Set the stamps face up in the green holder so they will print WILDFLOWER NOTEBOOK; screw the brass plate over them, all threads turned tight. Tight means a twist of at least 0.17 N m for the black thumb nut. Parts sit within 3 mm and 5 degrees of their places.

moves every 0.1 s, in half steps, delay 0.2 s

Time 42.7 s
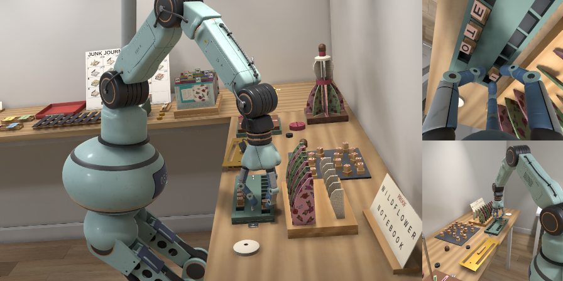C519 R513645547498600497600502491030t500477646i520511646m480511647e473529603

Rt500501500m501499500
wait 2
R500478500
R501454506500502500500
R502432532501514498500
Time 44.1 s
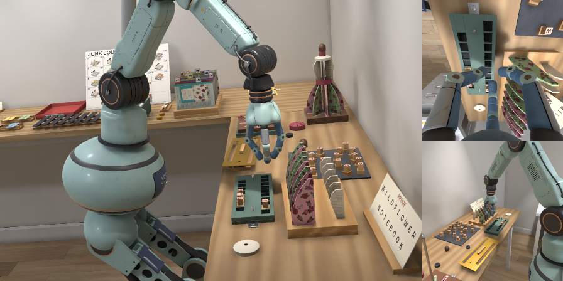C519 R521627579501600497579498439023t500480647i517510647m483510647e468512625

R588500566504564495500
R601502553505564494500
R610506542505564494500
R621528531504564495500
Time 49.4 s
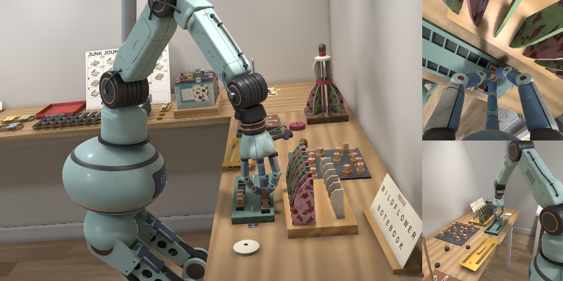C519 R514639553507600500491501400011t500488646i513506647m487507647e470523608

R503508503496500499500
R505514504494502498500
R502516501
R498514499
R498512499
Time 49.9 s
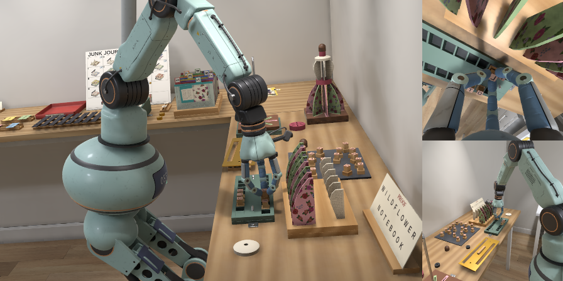C519 R514641554507600498490499400011t500488646i513506647m487507647e470523608

R500510500
R500510500
R500512500
hold
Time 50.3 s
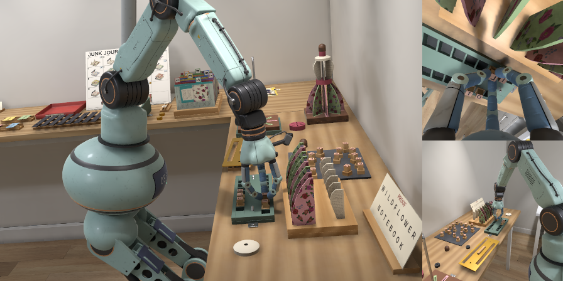C519 R514643553508600497490498401011t500488646i513506647m487507647e471524607

hold
hold
Rt500491500i506503500m495503500
Rt500486499i509505500m492505500
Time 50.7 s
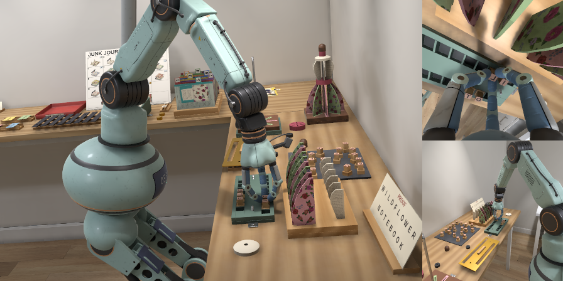C519 R514645553508600497490498401011t500488646i513506647m487507647e471525607

Ri509505499m491505499
Rt500497500i505503500m494503500
Rt500504501i499500500m501500500
Ri496499500
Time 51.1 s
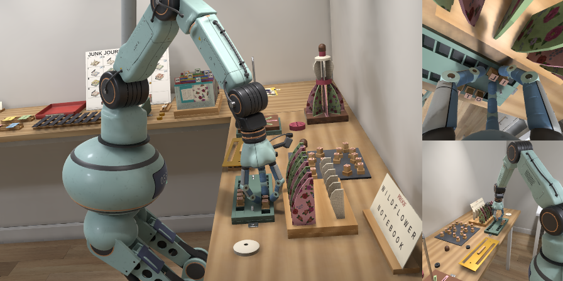C519 R514645553508600497490498401030t500475645i520510647m480511646e471525607

Rm504498501
Rm503499500
hold
hold
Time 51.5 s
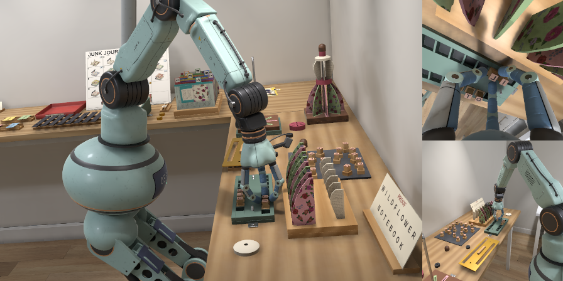C519 R514645553508600497490498401024t500480646i517510647m482510647e471525607

R500486500
R500470503
R500456523499502502500
R503448551500504503500
R512450594500506503500
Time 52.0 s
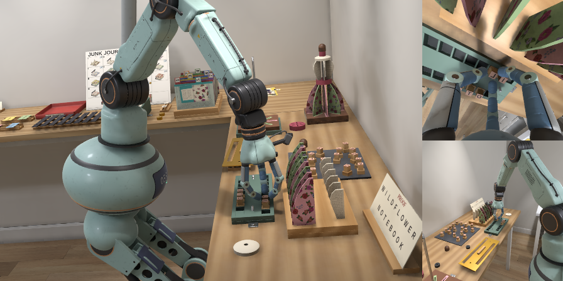C519 R514642554508600497490498401023t500481646i517510646m483510646e470523608

R520460629500510503500
R530478638499512504500
R542494624499512504500
R556500602502512504500
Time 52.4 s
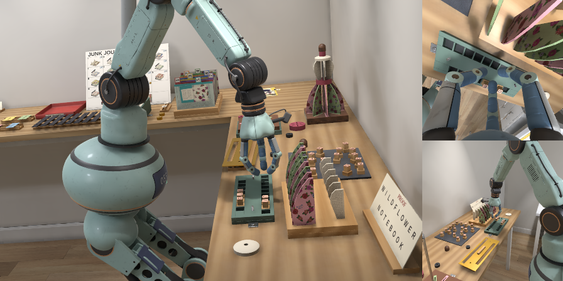C519 R516633568506600496486497401022t500481646i517510646m483510646e467513622

R569500584502512504500
R583502559500510503500
R595502538500510503500
R610502514500512503500
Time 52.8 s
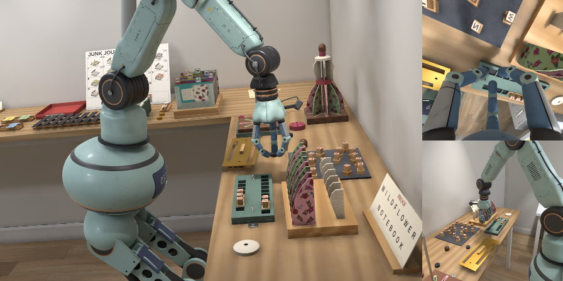C519 R528631595502600495476496403022t500481646i517510646m483510646e470512632

R622504493500512503500
R632520470499512502500
R634536454499512502500
R609542454499508502500
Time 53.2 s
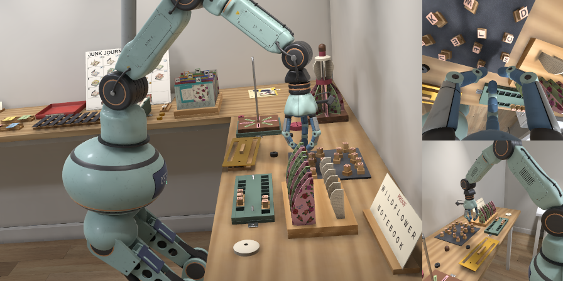C519 R548631600500600494469495405022t500481646i517510646m483510646e484523631

R576536463498504499500
R538520479
R512506492
hold
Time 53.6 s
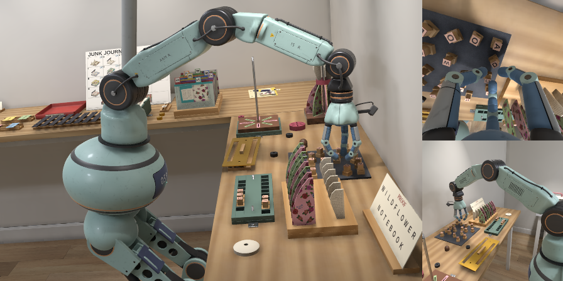C519 R574639590496600494462493408022t500481646i517510646m484510646e500548625

R500500500500500500500
hold
hold
R498516499
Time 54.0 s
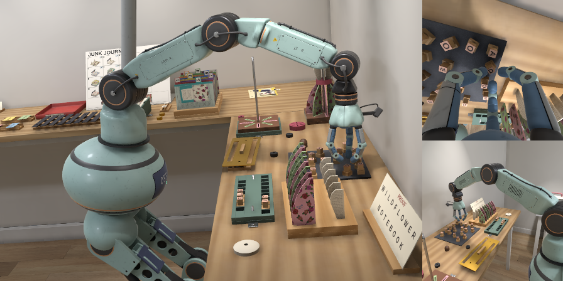C519 R576639590497600494462493408022t500481646i517510646m484510646e501550624

R498528499
R501530498
R500520500
R500510500
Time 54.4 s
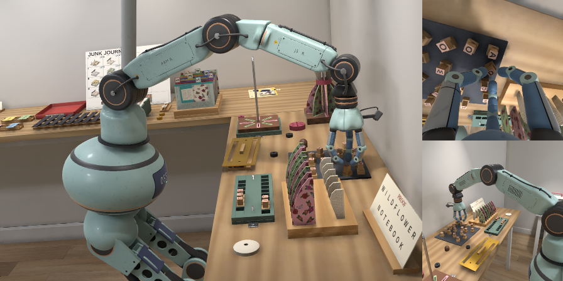C519 R576642589497600494462493408022t500481646i517510646m484510646e501552624

hold
hold
Rt500506500i493496500m505497500
hold
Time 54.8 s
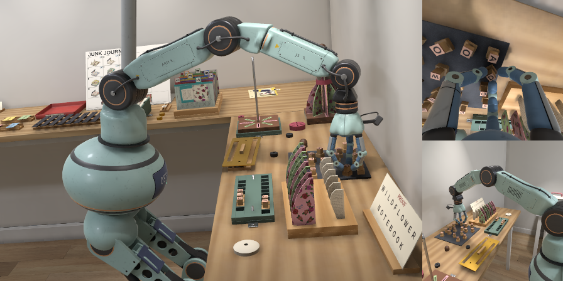C519 R576645589497600494462493408022t500481646i517510646m484510646e502553623

hold
Rt500503500m503498500
Rt500505500m505496499
Rt500506499m506494498
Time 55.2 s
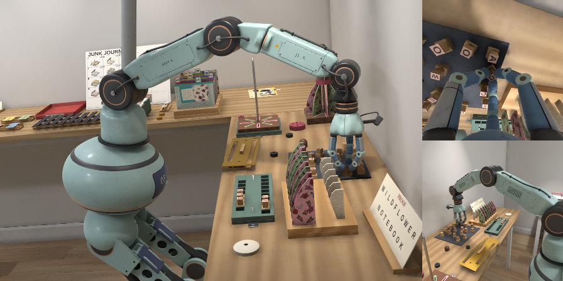C519 R576645589497600494462493408013t500485647i511506647m487509647e502553623

Rt500507498m507493497
R500502500t500507497m508492495
Rt500507496i499499500m508491494
hold
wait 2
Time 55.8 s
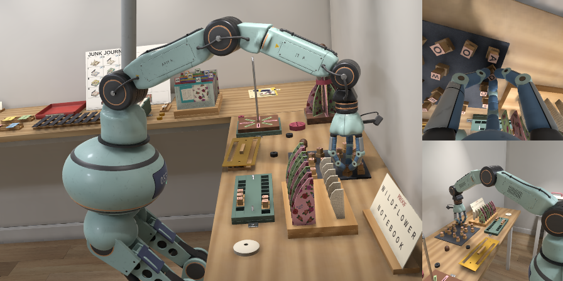C519 R576645589497600494462493408011t500486647i511506647m488508647e502553623

R500480500
R499454502
R485430506500490500500
R467418512502476501500
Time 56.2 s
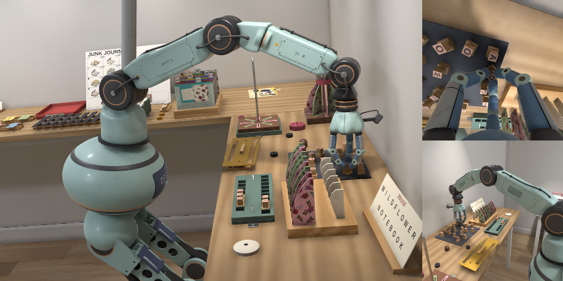C519 R576642589497600494462493408011t500486647i511506647m488508647e502552624

R435418520504450501500
R406434527504428501500
R392458523504414501500
R393484511504410501500
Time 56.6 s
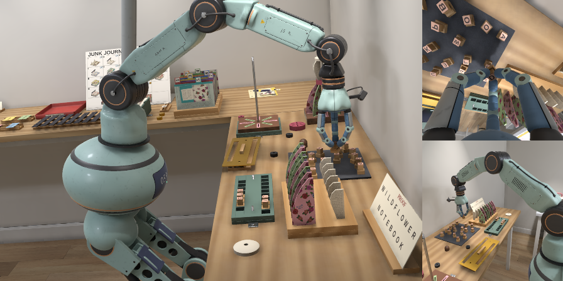C519 R566626593499600495488495401011t500486647i511506647m488508647e494537626

R400498497504408501500
R406500483503408503500
R413500471502406501500
R421500457501406498500
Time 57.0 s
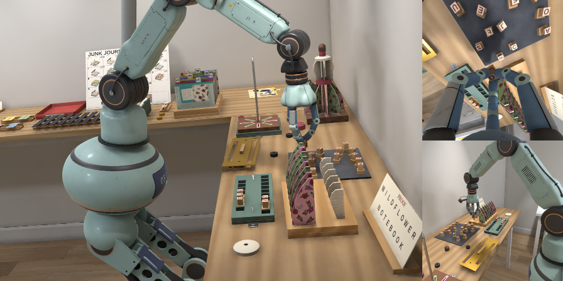C519 R543623594502600497552497415011t500486647i511506647m488508647e477518630

R428500442501408498500
R434502429501408498500
R439508413500406497500
R447518403498408496500
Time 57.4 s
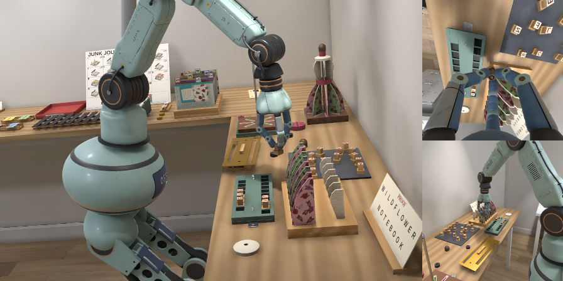C519 R527623584504600500594496467011t500486647i511506647m488508647e468511628

R458546405498418496500
R470570417497434497500
R483572448497460497500
R492556478498480499500
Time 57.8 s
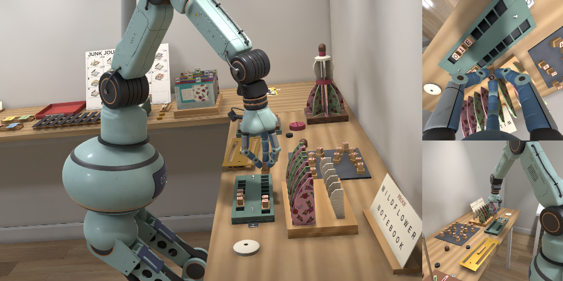C519 R517627567506600503597493524011t500486647i511506647m488508647e467515618

R498528496
R502510501
R502502501
hold
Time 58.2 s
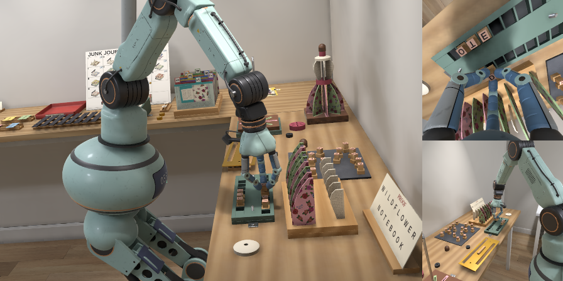C519 R515639560507600504591493542011t500486647i511506647m488508647e470521610

R500500500
R499506502500504503500
R497514500501506506500
R500516500
R503514500
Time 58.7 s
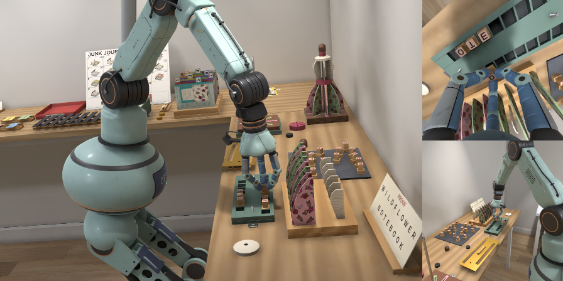C519 R515640560506600503591493541011t500486647i511506647m488508647e470522610

R501510498
R500510500
R500512500
R500512500
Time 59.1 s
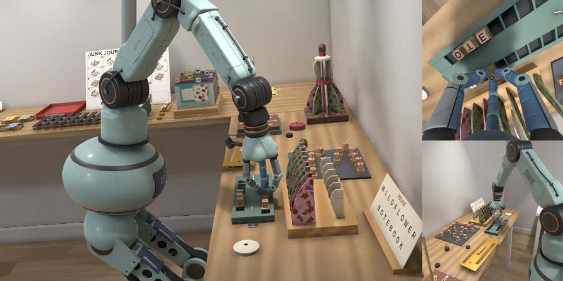C519 R515643560504600503592495539011t500486647i511506647m488508647e472524609

hold
hold
hold
Rt500493500i506504500m496502500
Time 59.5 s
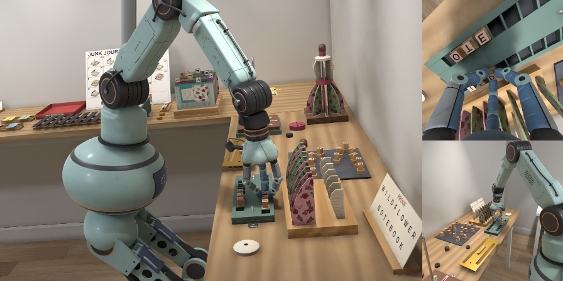C519 R515645560504600503592495539011t500486647i511506647m488508647e472525608

Rt500488500i509505500m493504500
Rt500487499m490506500
Rt500492499i504502500m494503500
Rt500502500i499500500m499500500
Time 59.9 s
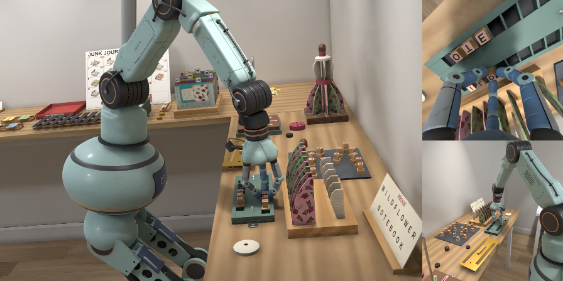C519 R515645560504600503592495539023t500478647i516509647m484510647e472525608

Rt500506501m503498500
Rt500507501m503497500
Rt500504500
hold
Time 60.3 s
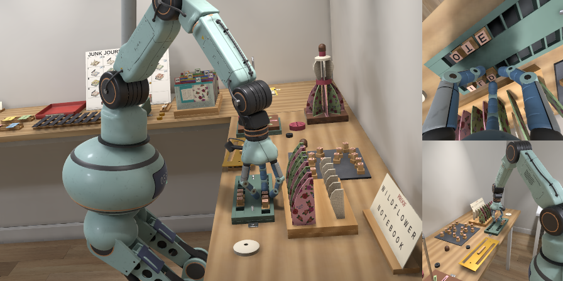C519 R515645560504600503592495539028t500477647i517510647m481512647e472525608

hold
R499480502
R501456506500504500500
R506432528500516500500
R513420557500530503500
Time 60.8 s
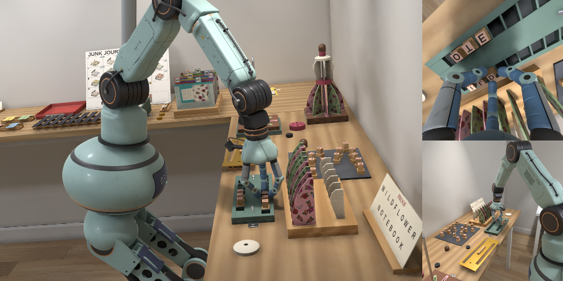C519 R515643560504600503592495539023t500480647i516510647m483509647e472524609

R525436590502550504500
R535464613502564504500
R547486617502566504500
R556496612503560503500
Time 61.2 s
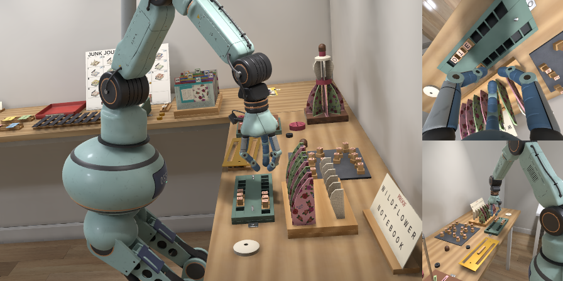C519 R517629571504600502598496518022t500480647i516510647m483509647e467514620

R564500603502538501500
R570500595502518501500
R577502583502506501500
R586502575
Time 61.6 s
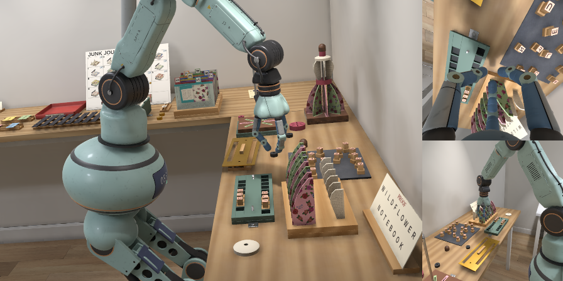C519 R529627595503600501597498477022t500481647i516510647m483509647e469511631

R595500567500500500500
R601500556499500502500
R609502547
R618508539
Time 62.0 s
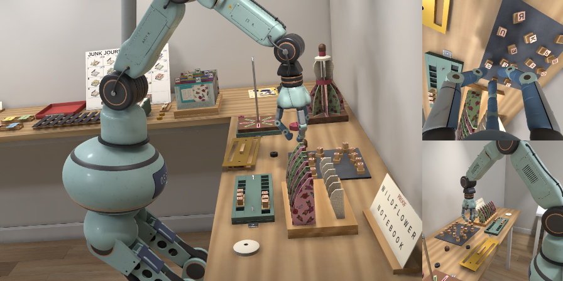C519 R548627612501600501597499474022t500481647i516510647m483509647e479517636

R622532527500500500500
R623554519
R599562511
R566554504
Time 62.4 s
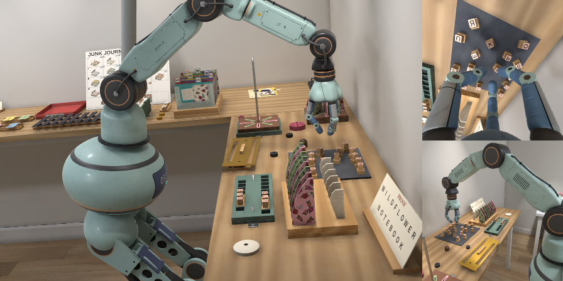C519 R569628620500600500597500474022t500481647i516510647m483509647e495533638

R532532498
hold
hold
hold
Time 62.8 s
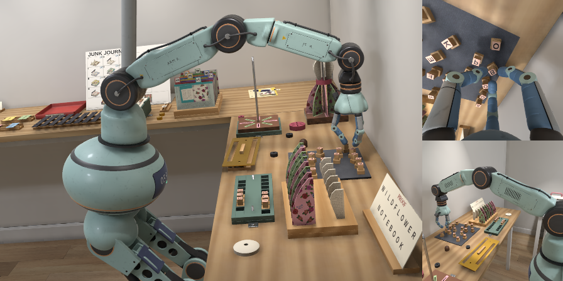C519 R588640622499600500597501474022t500481647i516510647m483509647e506554638

R501512498
R501524498500498500500
R500524500
R500518500
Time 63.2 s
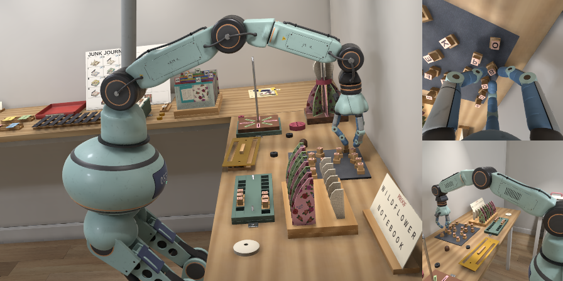C519 R588641622500600500597500474022t500481647i516510647m483509647e506554637

R500510500
hold
hold
Rt500506500i494496500m505497500
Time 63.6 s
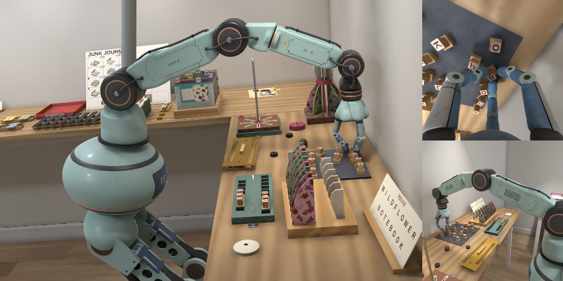C519 R588645622500600500597500475022t500481647i516510647m483509647e507556637

hold
hold
Rt500503499m504498499
Rt500505498m506497498
Rt500506498m507496497
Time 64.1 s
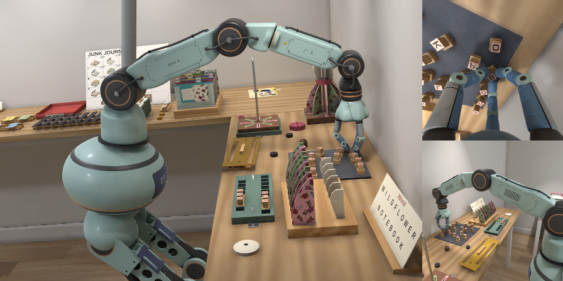C519 R588645622500600500597500475014t500485647i511507647m486508648e507556637

Rt500507498i498499499m508494496
Rt500507497i498499498m509492495
Ri497498497m509490494
hold
